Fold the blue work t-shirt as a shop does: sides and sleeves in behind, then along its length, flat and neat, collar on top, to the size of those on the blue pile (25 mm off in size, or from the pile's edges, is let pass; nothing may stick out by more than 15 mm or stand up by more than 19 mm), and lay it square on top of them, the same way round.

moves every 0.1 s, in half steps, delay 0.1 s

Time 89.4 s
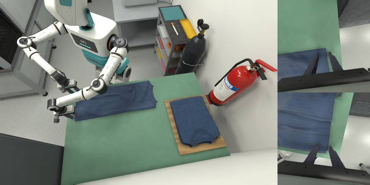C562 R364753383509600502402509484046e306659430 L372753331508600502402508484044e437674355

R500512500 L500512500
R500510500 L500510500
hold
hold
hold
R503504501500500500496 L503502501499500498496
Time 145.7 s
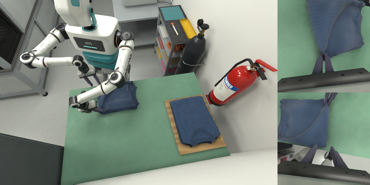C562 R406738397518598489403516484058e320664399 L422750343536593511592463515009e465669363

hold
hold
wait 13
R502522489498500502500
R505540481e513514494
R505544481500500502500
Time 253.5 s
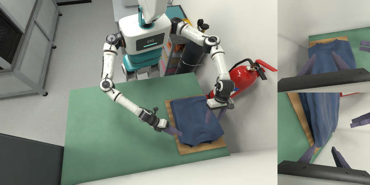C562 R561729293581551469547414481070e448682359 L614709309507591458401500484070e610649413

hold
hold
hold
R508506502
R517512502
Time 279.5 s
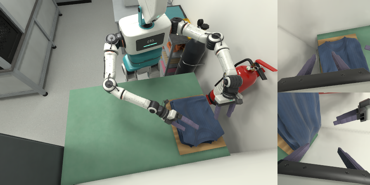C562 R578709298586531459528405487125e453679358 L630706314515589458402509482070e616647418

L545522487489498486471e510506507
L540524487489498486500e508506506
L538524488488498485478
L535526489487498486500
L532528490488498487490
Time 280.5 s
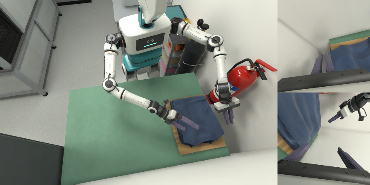C562 R578709298586531459528405486125e453679358 L648721308538572442408529474010e620654421

L506536492
L505538494
L505540494500500500496
L507542495
L505544496500500500495
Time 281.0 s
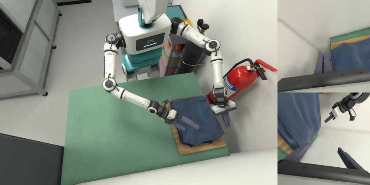C562 R578709298586531459528405487125e453679358 L650731306540570440408530473002e618660418

L504546497
L502544496
L501528498
hold
hold
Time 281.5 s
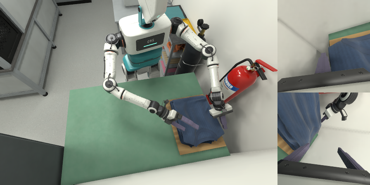C562 R578709298586531459528405486125e453679358 L651741306540570440408530473000e614668416

hold
L497508492
L494514486
L491514487
L492508489
L489504495
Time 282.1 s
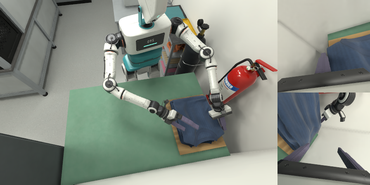C562 R578709298586531459528405486125e453679358 L650743304540570440408530473000e611670414

L488500496
L486498497
L486498497
L486496497
L486496497
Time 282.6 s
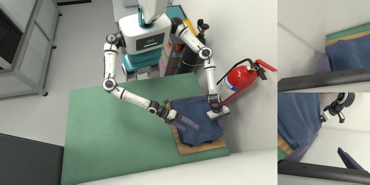C562 R578709298586531459528405487125e453679358 L646744303540569440408530473000e610671413

L487494498
L489494499
L489494499
L491492500
L492492498
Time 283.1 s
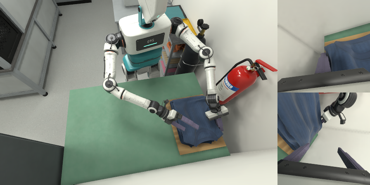C562 R578709298586531459528405487125e453679358 L643742302540569440408530473000e610669412

L492494498
L492494498
L492494498
L494496499
L492496498
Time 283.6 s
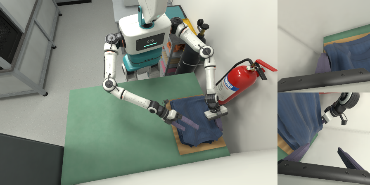C562 R578709298586531459528405487125e453679358 L641740302540570440408530473000e610667412

L492496498
L492496498
hold
hold
hold
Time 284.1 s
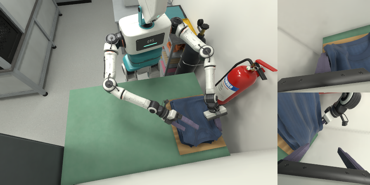C562 R578709298586531459528405487125e453679358 L639739301540570440408530473000e610667412

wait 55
L504500502
L506500501
L508500502
L510500503
L513500502
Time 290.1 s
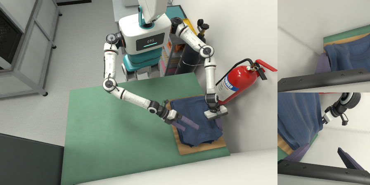C562 R578709298586531459528405487125e453679358 L641739302540570440408530473000e610667412

L513500502
L514500503
L517500502
L517500502
L519496503
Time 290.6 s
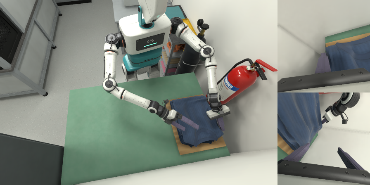C562 R578709298586531459528405487125e453679358 L645739302540570440408530473000e611667413

L521494504
L522492505
L523490503
L523490503
L514494503
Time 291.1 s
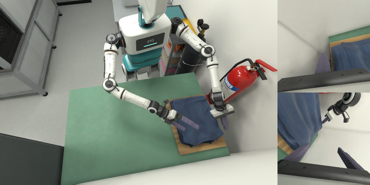C562 R578709298586531459528405487125e453679358 L651737303540570440408530473000e612667414

hold
hold
L501500498
hold
hold
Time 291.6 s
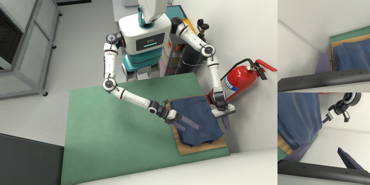C562 R578709298586531459528405487125e453679358 L652737303540570440408530473000e613667414

L490480506502500501510
L482458513504500505513e520454513
L483448516504502506500
L479454519505502507519
L477458520506500505500
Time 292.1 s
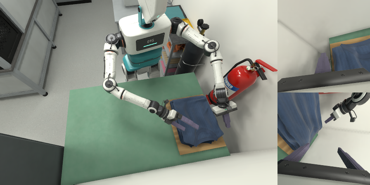C562 R578709298586531459528405487125e453679358 L649729306538572442407528475009e616660417

L475460519506500505507
L474466520505502507500
L475472523505502507509
L475474523506500505500
L472476524508500506509
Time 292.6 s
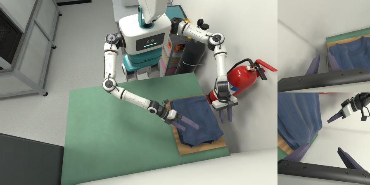C562 R578709298586531459528405487125e453679358 L642719312533577445406524477035e621652422

L468478527509502509500
L469480529511502510509
L468482531511500510500
L465482529509500509510
L465482534510500507500
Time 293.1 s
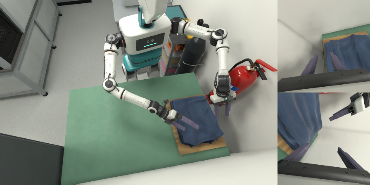C562 R578709298586531459528405487125e453679358 L633713319526583452404518479061e623646426

L464484536510502507509
L461486536509502509500
L460488538509500509509
L459490540512500508500
L459492542512502508509
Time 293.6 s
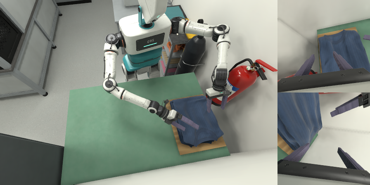C562 R578709298586531459528405487125e453679358 L623709329520589458403513481081e626642430

L458494544509500509500e506484514
L459496542509500509500e504484513
L474498525
hold
hold
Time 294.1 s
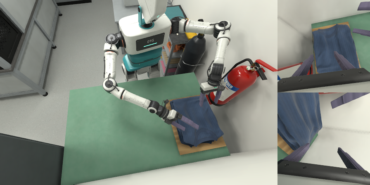C562 R578709298586531459528405487125e453679358 L613708338514592465402508482090e627638433

hold
L500506513502500501494
L499514524503500504487
L502518528504500505500
L501518530505500503481
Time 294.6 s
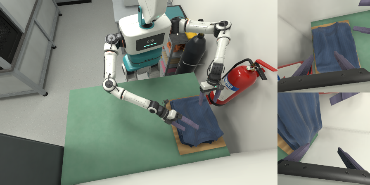C562 R578709298586531459528405487125e453679358 L613710342512593466402507483090e629639435

L499516529505500503500
L499516529504502505488
L502516528
L500516527504500502494
L499516529505500503500
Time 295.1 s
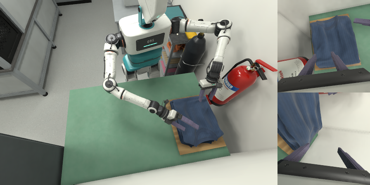C562 R578709298586531459528405487125e453679358 L614714350510595469401505484058e632641440

L499518529504500505493
L502518528504500505500
L500516527505500503494
L499516529505500503500
L500516527
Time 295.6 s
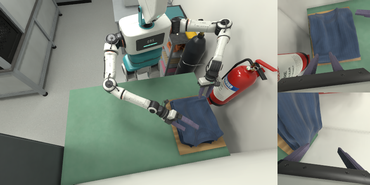C562 R578709298586531459528405487125e453679358 L613719357507596473401502484045e635643444

L501510516501500503500
hold
hold
hold
hold
L506516501501500498497
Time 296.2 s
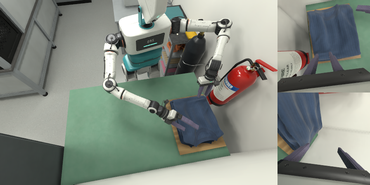C562 R578709298586531459528405487125e453679358 L613720360505596474401501484045e636644447

L511534501
L513540502
L511536501
L509530500499500502500e501508498
L504528500
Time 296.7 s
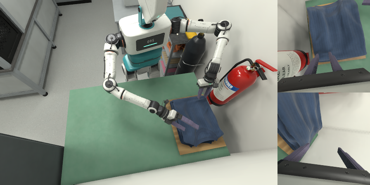C562 R578709298586531459528405486125e453679358 L616728360506597475401502484042e636647446

L502524501500500500500
L500524500
L500522500500500500497
L499520502
L499514502
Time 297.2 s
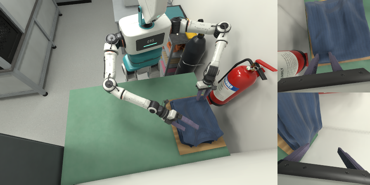C562 R578709298586531459528405486125e453679358 L616735360505597475401501484042e636649446

L501508503
L500506504
L499504506
L498502508
L498500508
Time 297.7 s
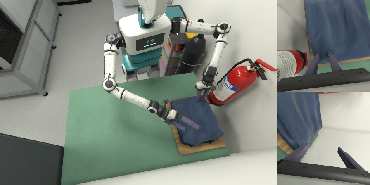C562 R578709298586531459528405486125e453679358 L616737361505597475401501484039e637650446

L499500511
L499500511
L499500506
hold
hold
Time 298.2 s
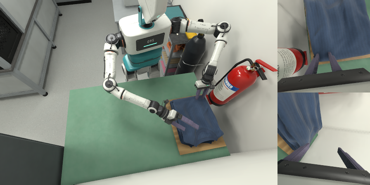C562 R578709298586531459528405487125e453679358 L616737364505597475401501484039e638650448

L499496502
L499490502
L500486500
L502484501
L500482500
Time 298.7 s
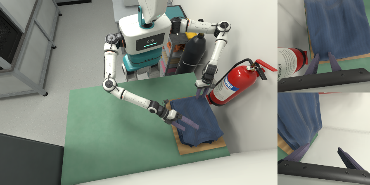C562 R578709298586531459528405487125e453679358 L616735364505597475401501484039e638649448

L498482499500500500508
L498480499
L498476499500500500516
L498472495
L496470491500500500507
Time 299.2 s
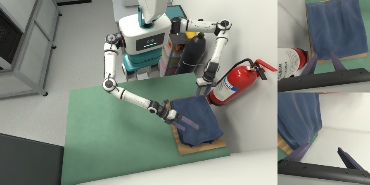C562 R578709298586531459528405487125e453679358 L615729364505597474401501484055e638648449

L494468490e493480492
L492464489500500500508
L492462489
L493464487
L496478491
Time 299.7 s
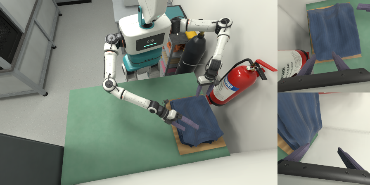C562 R578709298586531459528405487125e453679358 L614720361505597474401501484070e636643448

L499492497
hold
hold
R480488512501500503500 L493484505498500499511
R462474526504500506500 L484468510496500500523
R455468531504500509500 L479462514496500500500
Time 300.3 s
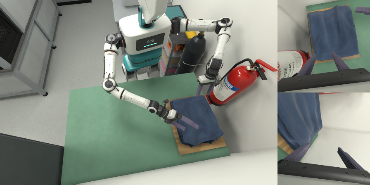C562 R577708299585532459529405486125e451679358 L613717360506596474401501484070e636642447

R460470531504500509503 L479464514496500498535
R460476529504500509500 L480466512496500498500
R459478528504500509500 L480468512496500500517
R460480531505502507500 L482470513496500500500
R461484532505504507500 L482472513496500500512
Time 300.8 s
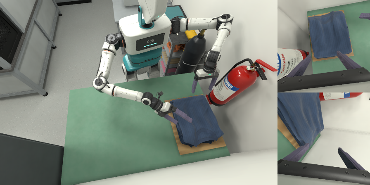C562 R565701307582540460536409482128e438675359 L607707364506595470401502484116e636638452

R462486530504506509500 L480472512496500500500
R460486529504506509500 L479476514496500500500
R462486530505506507500 L479476514
R462488530505506507500 L479478514496500500500
R462490530504506509500 L479478514e500486513
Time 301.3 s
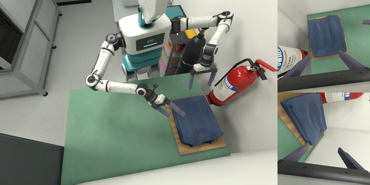C562 R554696315577548457542412476128e429671360 L602700368507594466401501484128e637636455

R462490530504506509500 L481480515496500500500
R464490531505506507500 L479480514496502500500
R465492529505506507500 L478482516496502500500
R465494529504506509500 L478482516496500500500
R464496531504506509500 L478484516
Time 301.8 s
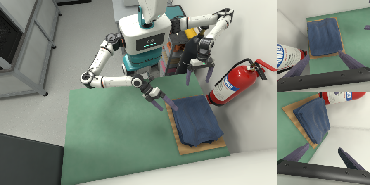C562 R543694324570555455546417470128e422668363 L596694372507592461401501484128e637634458

R464498531505506507500 L478486516497500501500
R468498527505506507500 L479488514496500500500
R480498517 L489492508
R495500506501502503500 L496498503
R500502500
